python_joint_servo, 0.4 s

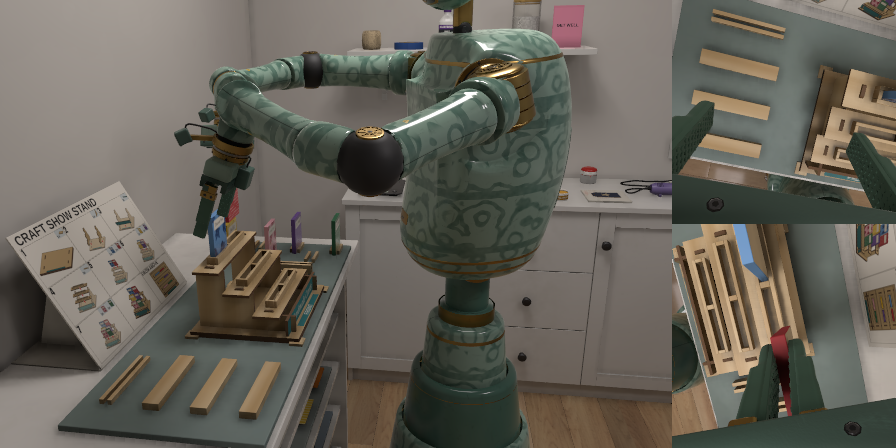R joints 95 35 -94 88 -105 83 -47, 527 -124 293, 8 30 -95, 96 -28 0, 10. L joints 78 41 -71 101 -145 105 8, 532 186 299, 32 -9 -94, -26 -97 0, 108. Torso joints 440. Base. Camera 418 1273 636, -9 -95 -31, -99 10 -2
right.servo_j([1.654, 0.613, -1.646, 1.535, -1.841, 1.449, -0.812])
right.gripper.move(0.010)
left.servo_j([1.364, 0.719, -1.237, 1.764, -2.533, 1.825, 0.144])
left.gripper.move(0.108)
torso.move(0.440)
base.move(0.000, 0.000, 0.000)

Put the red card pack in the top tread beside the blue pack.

right.servo_j([1.620, 0.481, -1.643, 1.493, -1.879, 1.409, -0.703])
right.gripper.move(0.000)
left.servo_j([1.364, 0.718, -1.237, 1.764, -2.533, 1.825, 0.144])
